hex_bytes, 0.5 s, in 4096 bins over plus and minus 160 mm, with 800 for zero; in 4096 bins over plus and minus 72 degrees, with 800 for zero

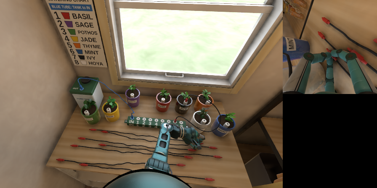R 341 797 326, 69 72 -5, -72 69 5, 1, tips 0 -4 146, 11 6 151, -9 5 151. Base. Head 6 48. Camera 818, 0 75 66, 100 0 0

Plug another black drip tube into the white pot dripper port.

A2051F68470E8C097ED19800800800800800800800800800800800800800800
